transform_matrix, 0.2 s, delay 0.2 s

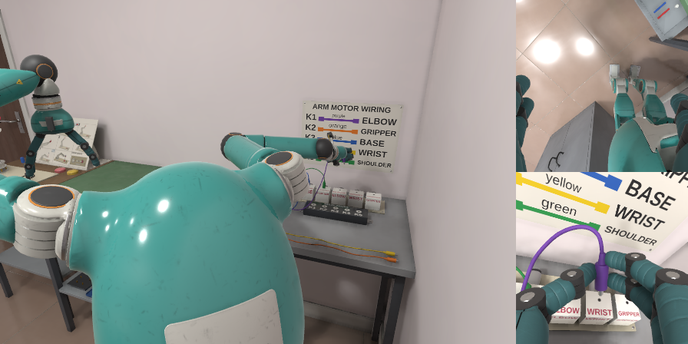R 397 -708 1046, 46 -80 -39, -68 -60 42, 6, tips 0 -13 145, 12 10 146, -12 11 146. L 366 244 1179, 0 0 -100, 0 -100 0, 126, tips 0 75 145, 12 -74 147, -12 -74 147. Base. Camera -541 104 1453, 85 -39 -36, -42 -91 -1
right matrix: 0.574 -0.676 0.461 0.397 -0.070 -0.602 -0.796 -0.708 0.816 0.425 -0.393 1.046; gripper: 0.006; thumb: 0.000 -0.013 0.145; index: 0.012 0.010 0.146; middle: -0.012 0.011 0.146
left matrix: 1.000 0.000 0.003 0.366 0.000 -1.000 -0.004 0.244 0.003 0.004 -1.000 1.179; gripper: 0.126; thumb: 0.000 0.075 0.145; index: 0.012 -0.074 0.147; middle: -0.012 -0.074 0.147
base: 0.000 0.000 0.000

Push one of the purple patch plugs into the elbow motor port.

right matrix: 0.314 -0.737 0.599 0.417 0.022 -0.625 -0.780 -0.723 0.949 0.258 -0.180 1.001; gripper: 0.000; thumb: 0.000 0.003 0.138; index: 0.012 -0.002 0.140; middle: -0.012 -0.002 0.141
left matrix: 1.000 0.000 0.002 0.366 0.000 -1.000 -0.004 0.244 0.002 0.004 -1.000 1.179
base: 0.000 0.000 -0.001
